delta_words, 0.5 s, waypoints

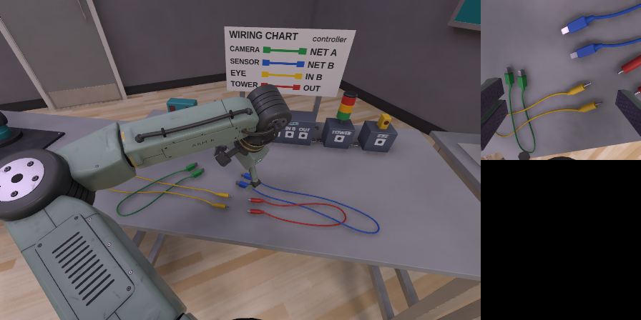R -20 412 439, -29 90 32, 61 43 -67, 120. Base. Camera 505, 0 65 76, 100 0 0

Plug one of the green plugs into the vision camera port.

R left 1 down 1 tipaway 0 open 1 B531575500
